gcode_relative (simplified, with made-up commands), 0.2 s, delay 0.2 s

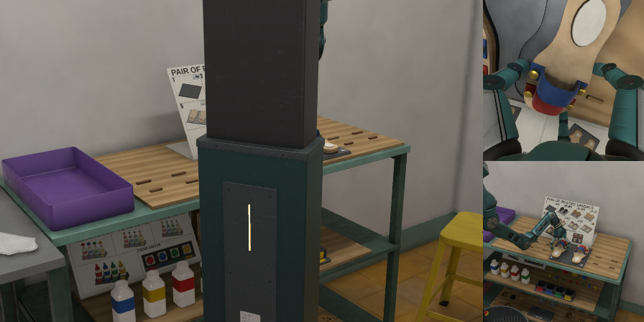R 515 239 42, 0 0 -100, -82 58 0, 118, tips 0 -69 153, 50 29 152, -65 38 153. Base. Camera -1228 -475 636, 86 40 -32, 42 -91 -1

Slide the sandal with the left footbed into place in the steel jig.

G91 G1 X0.0 Y0.0 Z0.0 A0.0 B0.0 C0.0 S95.5
M100 (thumb) 0.0 7.7 0.7
M100 (index) -4.4 -2.3 -1.0
M100 (middle) 7.7 -4.2 1.2
